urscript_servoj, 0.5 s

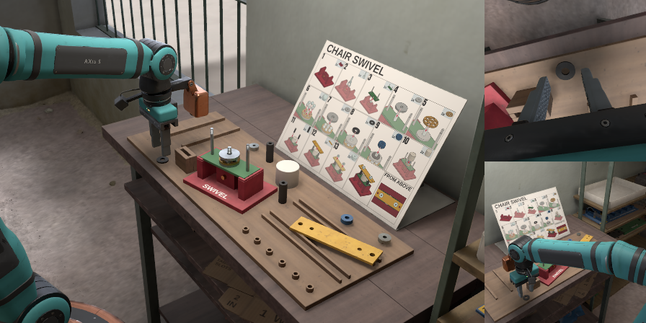R joints -8 -16 124 0 72 16, 470 58 52, 1 0 -100, 14 99 0, 42. Camera -212 -989 757, 57 63 -52, 74 -67 0
servoj([-0.1428, -0.2868, 2.1719, -0.0021, 1.2490, 0.2813])
rq_move(157)

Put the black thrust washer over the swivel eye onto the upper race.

servoj([-0.1430, -0.2750, 2.1981, -0.0041, 1.2142, 0.2750])
rq_move(161)
